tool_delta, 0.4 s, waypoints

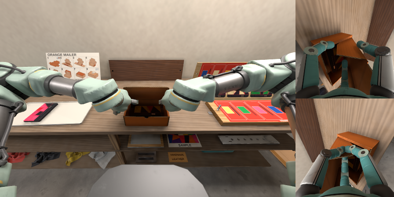R 103 320 384, 0 71 71, -47 62 -62, 0, tips 0 -4 146, 5 4 145, -8 5 145. L -113 318 383, 0 70 71, -47 -63 62, 65, tips 0 43 146, 34 -19 147, -35 -20 146. Base. Head 0 37. Camera 452, 0 61 79, 100 0 0

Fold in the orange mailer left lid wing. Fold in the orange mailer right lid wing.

R500501501500500499545t500530475i465479462m536478464 L501501496501499502501t500498500i502498500m499500500 B500500500
